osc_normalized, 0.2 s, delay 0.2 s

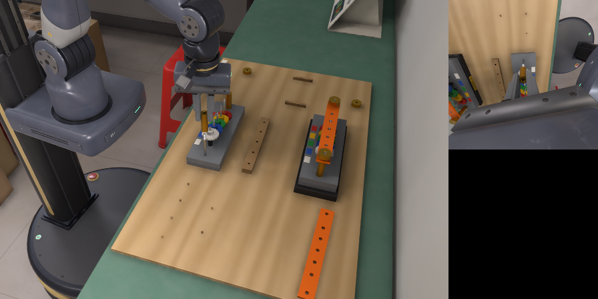R 461 -42 963, 0 0 -100, -94 -34 0, 15. Base. Camera 773 -647 1521, -29 66 -70, 92 40 0

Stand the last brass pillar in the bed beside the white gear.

[-0.002, -0.001, -0.035, 0.000, 0.000, 0.000, 0.99, 0.000, 0.000, 0.000]
